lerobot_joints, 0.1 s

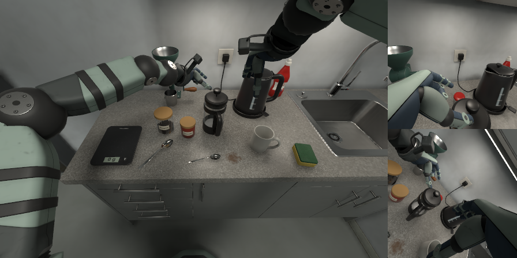R joints 155 26 61 90 74 -25 -29, 506 -158 348, 0 0 -100, 100 0 0, 81, tips 13 -10 103, 18 89 104, 3 90 105, -11 90 102. L joints 119 16 68 73 28 -1 8, 667 -57 262, 14 -78 -61, -99 -15 -3, 42, tips 12 -2 105, 12 -77 106, 5 -36 62, -8 -33 55. Torso joints 738. Camera 136 -2 562, 69 -1 -72, -1 -100 0
{"right_j1.pos": 155.1, "right_j2.pos": 25.6, "right_j3.pos": 61.2, "right_j4.pos": 89.8, "right_j5.pos": 74.3, "right_j6.pos": -25.0, "right_j7.pos": -28.7, "right_grip.pos": 100, "right_thumb_x.pos": 12.5, "right_thumb_y.pos": -10.3, "right_thumb_z.pos": 103.3, "right_index_x.pos": 17.8, "right_index_y.pos": 89.0, "right_index_z.pos": 104.3, "right_middle_x.pos": 3.3, "right_middle_y.pos": 89.6, "right_middle_z.pos": 105.3, "right_ring_x.pos": -10.6, "right_ring_y.pos": 89.9, "right_ring_z.pos": 102.2, "left_j1.pos": 118.7, "left_j2.pos": 16.0, "left_j3.pos": 68.2, "left_j4.pos": 73.3, "left_j5.pos": 27.8, "left_j6.pos": -1.2, "left_j7.pos": 7.5, "left_grip.pos": 52, "left_thumb_x.pos": 12.3, "left_thumb_y.pos": -2.2, "left_thumb_z.pos": 104.5, "left_index_x.pos": 12.1, "left_index_y.pos": -77.3, "left_index_z.pos": 105.7, "left_middle_x.pos": 5.4, "left_middle_y.pos": -36.3, "left_middle_z.pos": 61.9, "left_ring_x.pos": -8.1, "left_ring_y.pos": -33.4, "left_ring_z.pos": 55.2, "t1.pos": 738.5}

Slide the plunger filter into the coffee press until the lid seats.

{"right_j1.pos": 155.0, "right_j2.pos": 25.6, "right_j3.pos": 61.2, "right_j4.pos": 89.7, "right_j5.pos": 74.2, "right_j6.pos": -25.0, "right_j7.pos": -28.8, "right_grip.pos": 100, "right_thumb_x.pos": 12.5, "right_thumb_y.pos": -10.3, "right_thumb_z.pos": 103.3, "right_index_x.pos": 17.8, "right_index_y.pos": 89.0, "right_index_z.pos": 104.3, "right_middle_x.pos": 3.3, "right_middle_y.pos": 89.6, "right_middle_z.pos": 105.3, "right_ring_x.pos": -10.6, "right_ring_y.pos": 89.9, "right_ring_z.pos": 102.2, "left_j1.pos": 121.9, "left_j2.pos": 19.7, "left_j3.pos": 68.2, "left_j4.pos": 75.0, "left_j5.pos": 29.2, "left_j6.pos": -4.5, "left_j7.pos": 7.0, "left_grip.pos": 60, "left_thumb_x.pos": 12.4, "left_thumb_y.pos": 1.8, "left_thumb_z.pos": 104.4, "left_index_x.pos": 12.2, "left_index_y.pos": -80.2, "left_index_z.pos": 105.6, "left_middle_x.pos": 5.4, "left_middle_y.pos": -36.4, "left_middle_z.pos": 61.8, "left_ring_x.pos": -8.1, "left_ring_y.pos": -33.7, "left_ring_z.pos": 54.7, "t1.pos": 738.4}
